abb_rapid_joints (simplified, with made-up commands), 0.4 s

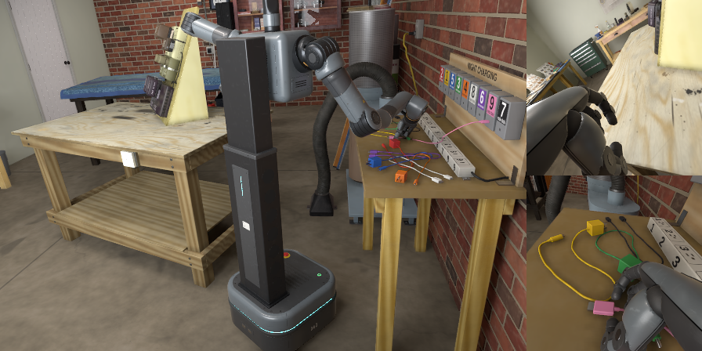R joints 11 28 -8 90 56 -67 -1, 561 -239 862, -21 39 -90, 95 30 -10, 15, tips 17 25 107, 26 68 109, 6 43 75, -13 40 67. L joints 70 135 -99 130 -107 99 -23, 182 523 1061, -5 17 -98, 81 -56 -14, 14, tips 17 -25 108, 26 -67 109, 6 -44 75, -13 -40 66. Torso joints 756. Base. Camera -971 -1144 1438, 58 72 -39, 76 -65 -8
T_ROB_R: MoveAbsJ [10.7,28.2,-7.6,90.3,56.2,-67.3,-1.4], v10, fine, tool0;
T_ROB_R: g_MoveTo 14.6;
T_ROB_R: Set_thumb [17.1,24.8,107.5];
T_ROB_R: Set_index [25.9,68.4,109.2];
T_ROB_R: Set_middle [5.6,43.5,74.8];
T_ROB_R: Set_ring [-13.1,40.3,66.6];
T_ROB_L: MoveAbsJ [69.6,135.0,-99.1,129.9,-107.3,98.6,-23.2], v10, fine, tool0;
T_ROB_L: g_MoveTo 13.6;
T_ROB_L: Set_thumb [17.3,-25.4,107.7];
T_ROB_L: Set_index [25.8,-67.4,109.3];
T_ROB_L: Set_middle [5.6,-43.7,74.6];
T_ROB_L: Set_ring [-13.1,-40.3,66.4];
Set_torso [755.5];
Set_base [0.0,0.0,0.0];

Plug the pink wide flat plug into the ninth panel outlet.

T_ROB_R: MoveAbsJ [10.4,28.0,-7.8,90.6,55.9,-67.2,-1.2], v10, fine, tool0;
T_ROB_R: g_MoveTo 14.3;
T_ROB_R: Set_thumb [17.1,25.1,107.4];
T_ROB_R: Set_index [25.6,68.3,109.1];
T_ROB_R: Set_middle [5.6,43.5,74.9];
T_ROB_R: Set_ring [-13.3,39.9,67.0];
T_ROB_L: g_MoveTo 13.4;
T_ROB_L: Set_thumb [17.2,-25.6,107.7];
T_ROB_L: Set_index [25.8,-67.5,109.3];
T_ROB_L: Set_middle [5.6,-44.4,74.5];
T_ROB_L: Set_ring [-13.3,-40.2,66.5];
